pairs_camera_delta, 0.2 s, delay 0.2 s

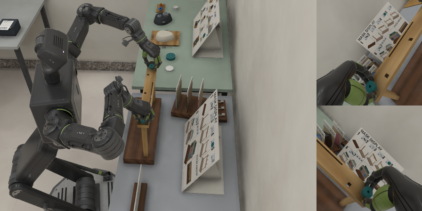R -67 60 1664, 4 70 71, 100 -9 3, 22, tips 15 29 124, 24 65 125, 6 66 125, -10 42 57, -21 40 52. L -34 -201 1924, 3 70 71, -88 -32 35, 22, tips 15 -28 124, 24 -65 125, 6 -66 125, -10 -42 57, -21 -40 52. Base. Camera 1508, -4 -71 -71

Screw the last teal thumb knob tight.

R: position x=+0 y=+1 z=+0 rotation rx=+1.2 ry=+30.9 rz=+31.2 grip=-14 thumb thumb_x=+3 thumb_y=+15 thumb_z=-4 index index_x=-1 index_y=-5 index_z=-2 middle middle_x=+0 middle_y=-8 middle_z=-3 ring ring_x=-1 ring_y=+1 ring_z=-1 little little_x=+0 little_y=+1 little_z=-1 | L: position x=+0 y=+0 z=+0 rotation rx=+1.5 ry=+30.3 rz=+30.4 grip=-15 thumb thumb_x=+0 thumb_y=-13 thumb_z=-4 index index_x=-1 index_y=+6 index_z=-2 middle middle_x=+0 middle_y=+5 middle_z=-2 ring ring_x=-1 ring_y=-1 ring_z=-1 little little_x=+0 little_y=+0 little_z=-1 | base forward=+0 left=+0 turn_left=+0.0
